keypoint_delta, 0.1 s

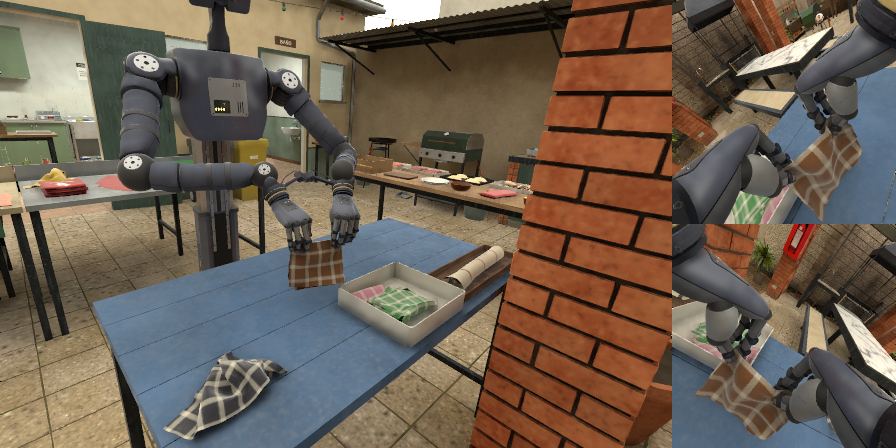R -70 355 844, 18 98 0, 67 -13 -73, 0, tips 15 37 124, 22 50 126, 4 54 124, -11 45 119, -27 49 109. L 13 356 890, -11 98 -14, -20 12 97, 0, tips 16 -36 125, 21 -51 126, 6 -50 126, -11 -44 119, -28 -49 109. Base. Camera 529, 1 32 95, 100 -4 0

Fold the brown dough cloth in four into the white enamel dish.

R502499502502500496496501502t506539478i496475487m500493497r500500500l499501500 L503500502499500500499500500t505458477i498524488m500512493r500500500l500499500 B500500547
